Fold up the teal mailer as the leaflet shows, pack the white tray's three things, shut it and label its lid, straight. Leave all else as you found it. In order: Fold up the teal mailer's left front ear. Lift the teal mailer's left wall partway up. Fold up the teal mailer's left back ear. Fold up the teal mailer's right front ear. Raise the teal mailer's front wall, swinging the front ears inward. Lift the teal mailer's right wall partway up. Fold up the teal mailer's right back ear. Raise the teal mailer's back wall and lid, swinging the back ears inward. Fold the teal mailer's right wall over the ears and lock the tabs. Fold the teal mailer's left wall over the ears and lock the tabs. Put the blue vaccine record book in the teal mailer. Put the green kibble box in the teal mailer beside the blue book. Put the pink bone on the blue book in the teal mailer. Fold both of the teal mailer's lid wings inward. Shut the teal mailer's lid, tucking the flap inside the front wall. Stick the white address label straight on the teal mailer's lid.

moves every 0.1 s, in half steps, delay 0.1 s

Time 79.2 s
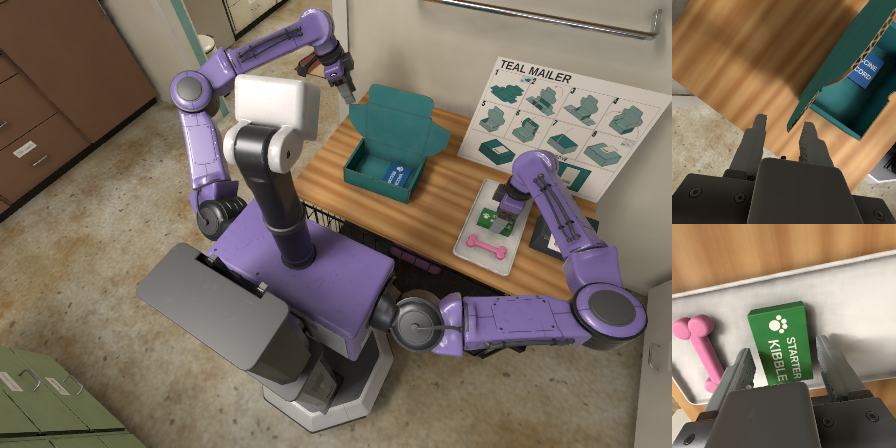C558 R603694368500600500551500586068e600635284 L502648454536593504495506400038e410610410

hold
R500504500500500500483
hold
R500496500
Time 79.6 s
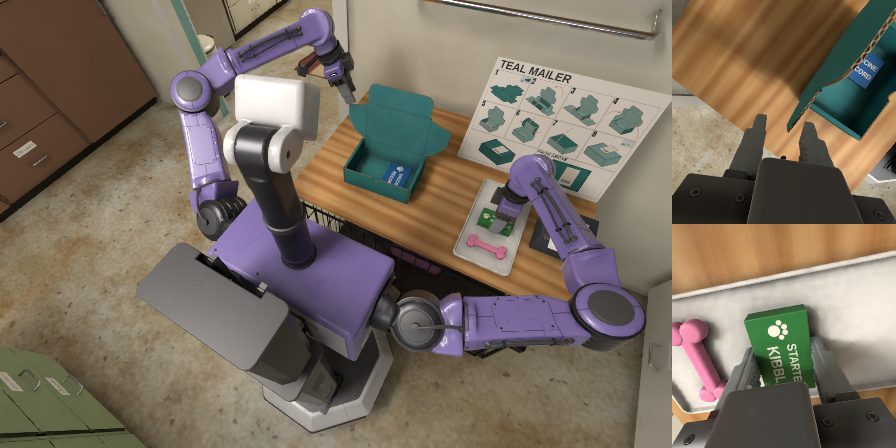C558 R603696368500600500551500586054e600636284 L502648454536593504495506400038e410610410

R500486500
R500470500500500500496
R496446502e498490501
R493430503
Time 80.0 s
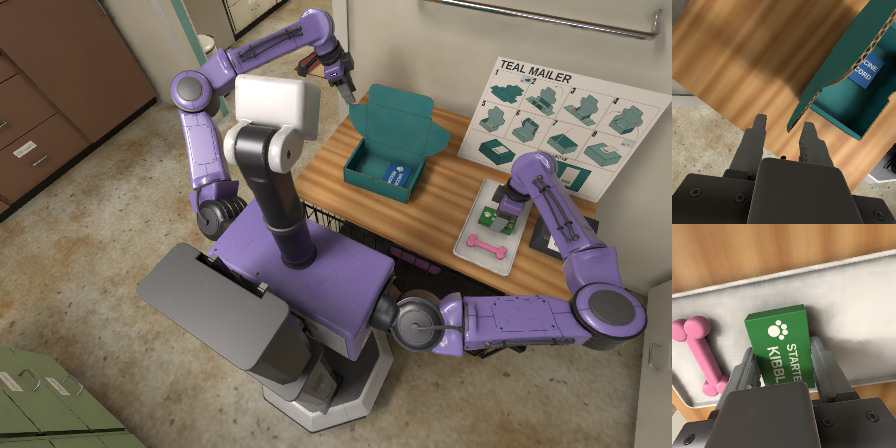C558 R603694368500600500551500586054e600635284 L502648454536593504495506400038e410610410

R493442503
hold
hold
hold
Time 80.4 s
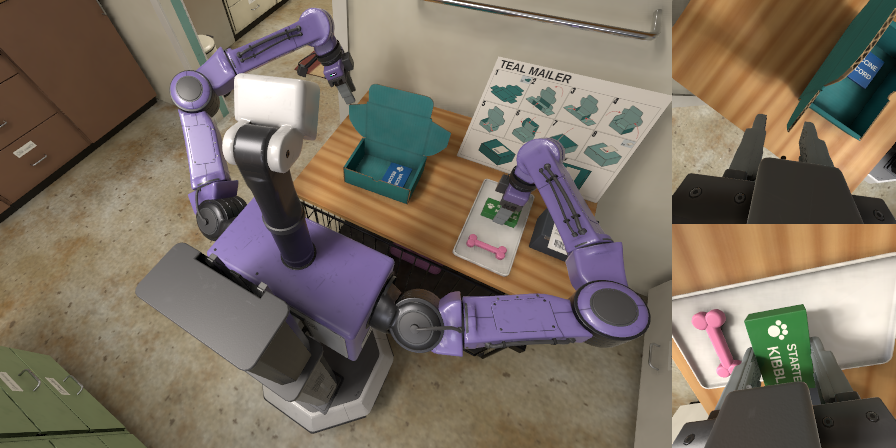C558 R602685368500600500551500586054e599633285 L502648454536593504495506400038e410609410

R460480528500526500500
R420458554500554500500
R388442576499574498500
R383442579500576500500e463426584
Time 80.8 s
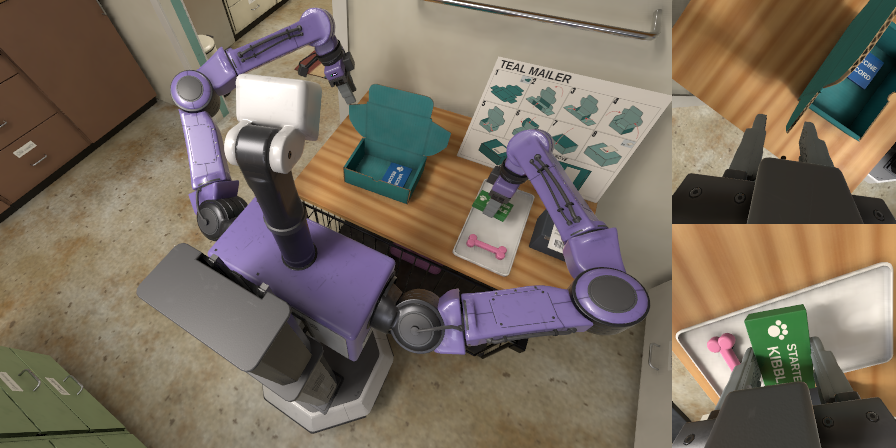C558 R594681374500600500567500575054e598629289 L502648453536593504495506400038e410609410

R381448580502576499500e453430587
R379458580503578501500e443434589
R374472580501578502500e433436592
R372484579501578502500e424442592
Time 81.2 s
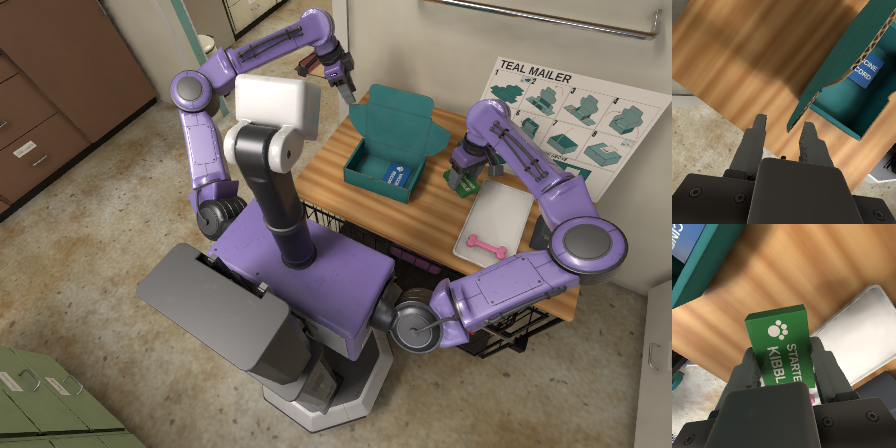C558 R573672389501600500594500535054e590615305 L502648453536593504495506400038e410610410

R369494579501578502500e415452592
R369498579502578499500e406460590 L500500500
R370498580503578501500e398470589
R370498580503574501500e392480585
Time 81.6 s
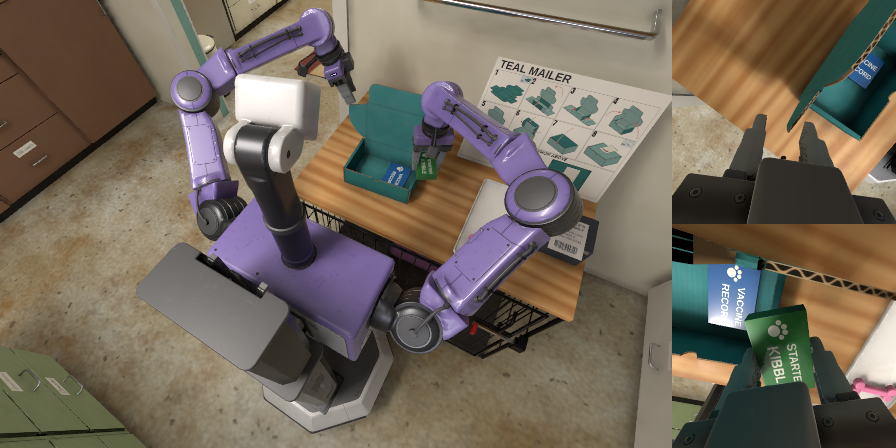C558 R550671403501600499599499488054e576606322 L502648454536593504495506400038e410610410

R370498580503558501500e391494583
R371504578503540501500e393512582
R382528572
R402562563501508502500
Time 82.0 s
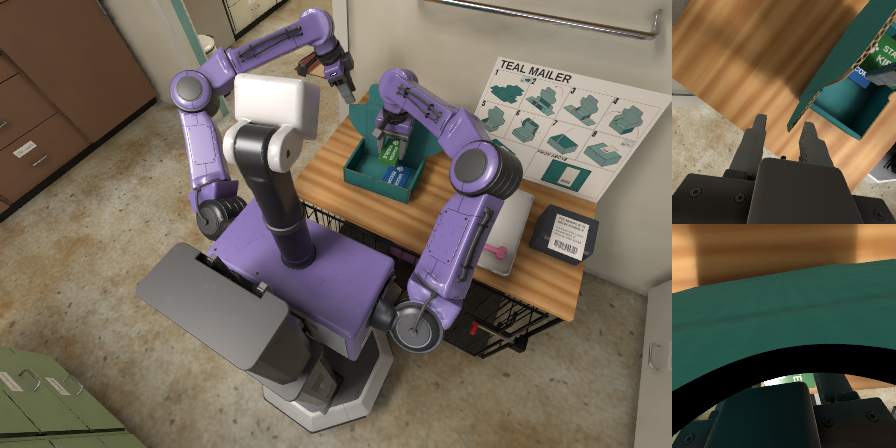C558 R527671417501600500589499455054e556604337 L502648454536593504495506400038e410609410

R441602544
R476624525e489554541
R500610509e508542525
R505578502e511530514
